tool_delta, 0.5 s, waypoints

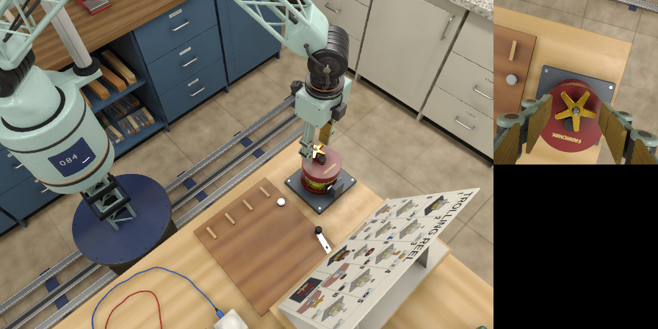R 137 888 638, 0 100 0, 68 -1 73, 69. Camera 1056, -6 83 55, 100 7 0

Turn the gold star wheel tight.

R500500500500500481471
